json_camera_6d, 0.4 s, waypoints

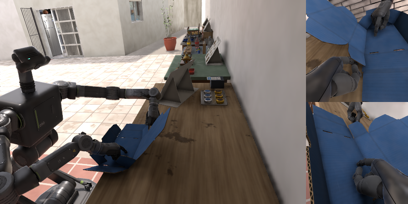R -187 293 989, 19 85 48, 82 -41 40, 0, tips 32 77 95, 29 113 120, 6 40 64, -10 37 58, -22 37 55. L -32 157 1234, -26 94 22, -19 -28 94, 0, tips 33 -78 94, 29 -109 122, 5 -40 64, -10 -38 59, -22 -38 54. Base. Camera 664, -8 -90 -42
{"right": {"position": [-0.187, 0.293, 0.989], "rotation": [-0.539, -0.319, 0.779, 0.820, -0.410, 0.400], "gripper": 0.000, "thumb": [0.032, 0.077, 0.095], "index": [0.029, 0.113, 0.120], "middle": [0.006, 0.040, 0.064], "ring": [-0.010, 0.037, 0.058], "little": [-0.022, 0.037, 0.055]}, "left": {"position": [-0.032, 0.157, 1.234], "rotation": [-0.947, -0.200, -0.252, -0.193, -0.276, 0.942], "gripper": 0.000, "thumb": [0.033, -0.078, 0.094], "index": [0.029, -0.109, 0.122], "middle": [0.005, -0.040, 0.064], "ring": [-0.010, -0.038, 0.059], "little": [-0.022, -0.038, 0.054]}, "base": [0.000, 0.000, 0.000]}

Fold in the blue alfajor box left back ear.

{"right": {"position": [-0.190, 0.308, 0.993], "rotation": [-0.533, -0.315, 0.785, 0.834, -0.348, 0.427], "gripper": 0.000, "thumb": [0.033, 0.077, 0.095], "index": [0.025, 0.088, 0.126], "middle": [0.006, 0.040, 0.065], "ring": [-0.010, 0.037, 0.058], "little": [-0.022, 0.037, 0.055]}, "left": {"position": [-0.073, 0.139, 1.216], "rotation": [-0.950, -0.136, -0.281, -0.238, -0.265, 0.934], "gripper": 0.000, "thumb": [0.033, -0.078, 0.094], "index": [0.029, -0.110, 0.121], "middle": [0.005, -0.040, 0.064], "ring": [-0.010, -0.038, 0.059], "little": [-0.022, -0.037, 0.055]}, "base": [0.000, 0.000, 0.000]}
